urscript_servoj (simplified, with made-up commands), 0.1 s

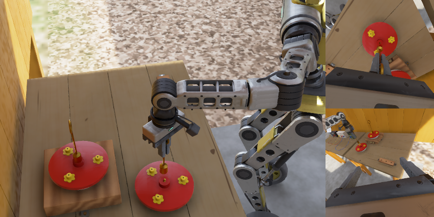R joints 58 42 -14 139 -90 84 22, 341 -82 357, 42 78 -47, 87 -49 -4, 110. L joints -26 106 21 71 -75 89 136, 382 590 187, 0 0 -100, 51 86 0, 5. Torso joints 413. Base. Camera 214 1278 1022, 18 -70 -69, -97 -25 0
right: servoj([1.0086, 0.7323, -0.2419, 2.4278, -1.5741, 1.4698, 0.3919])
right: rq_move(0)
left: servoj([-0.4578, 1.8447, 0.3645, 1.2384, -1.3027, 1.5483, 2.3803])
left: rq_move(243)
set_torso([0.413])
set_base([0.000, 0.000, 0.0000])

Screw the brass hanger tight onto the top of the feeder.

right: servoj([1.0074, 0.7328, -0.2409, 2.4279, -1.5736, 1.4695, 0.3912])
left: servoj([-0.4717, 1.8178, 0.3466, 1.2588, -1.3185, 1.5071, 2.3842])
left: rq_move(254)
set_base([0.000, 0.000, 0.0001])
